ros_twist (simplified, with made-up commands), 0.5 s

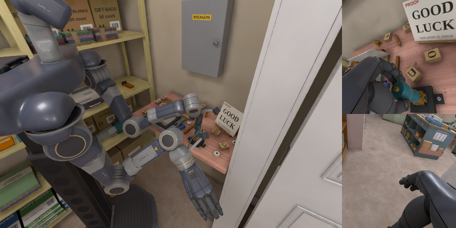R 461 -320 133, 33 -9 -94, 14 -98 14, 96, tips 15 -12 123, 21 106 124, 4 106 125, -13 107 122, -28 104 102. L 553 56 122, 0 0 -100, -49 -87 0, 30, tips 16 -23 124, 24 -68 125, 6 -68 125, -10 -43 56, -22 -42 51. Base. Camera 304 -566 672, 14 80 -58, 98 -19 -4

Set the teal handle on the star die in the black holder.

right_twist: {linear: {x: 0.000, y: 0.000, z: 0.000}, angular: {x: 0.00, y: 0.00, z: 0.00}}
right_gripper: {position: 0.096}
right_thumb: {thumb_x: 0.000, thumb_y: 0.000, thumb_z: 0.000}
right_index: {index_x: 0.000, index_y: 0.000, index_z: 0.000}
right_middle: {middle_x: 0.000, middle_y: 0.000, middle_z: 0.000}
right_ring: {ring_x: 0.000, ring_y: 0.000, ring_z: 0.000}
right_little: {little_x: 0.000, little_y: 0.000, little_z: 0.000}
left_twist: {linear: {x: 0.001, y: -0.002, z: -0.001}, angular: {x: 0.00, y: 0.01, z: -1.38}}
left_gripper: {position: 0.015}
left_thumb: {thumb_x: 0.000, thumb_y: 0.000, thumb_z: 0.000}
left_index: {index_x: 0.000, index_y: 0.000, index_z: 0.000}
left_middle: {middle_x: 0.000, middle_y: 0.000, middle_z: 0.000}
left_ring: {ring_x: 0.000, ring_y: 0.000, ring_z: 0.000}
left_little: {little_x: 0.000, little_y: 0.000, little_z: 0.000}
cmd_vel: {linear: {x: 0.000, y: 0.000}, angular: {z: 0.000}}
